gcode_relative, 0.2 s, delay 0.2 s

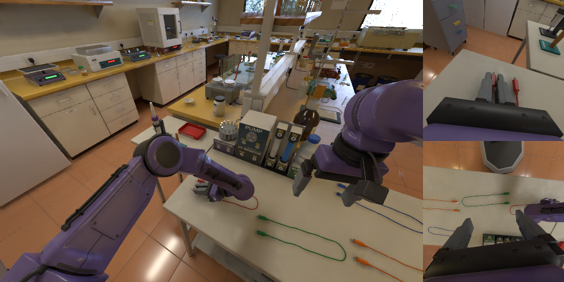R 385 -177 1103, 0 0 -100, 0 100 0, 94. L 498 170 828, 8 86 -50, 100 -10 0, 13. Base. Camera 134 20 1422, 75 18 -64, 24 -97 0

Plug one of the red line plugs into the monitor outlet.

T2 G91 G1 X16.3 Y-19.1 Z14.4 A-0.2 B0.0 C-12.0 S0.0
